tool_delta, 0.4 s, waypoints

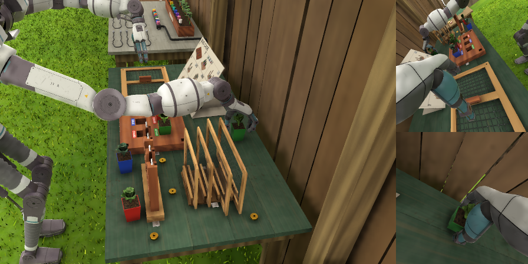R 215 879 1282, -1 100 1, 99 1 14, 80, tips 21 8 153, 34 108 154, 9 109 154. L -301 764 1808, 0 100 0, -37 0 93, 119, tips 22 14 152, 30 -130 154, 6 -130 154. Base. Camera 939, 2 58 82, 100 -3 0

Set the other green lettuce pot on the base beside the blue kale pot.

R501501500499500500489t500506500i500494500m500495500 L501499501 B500500500
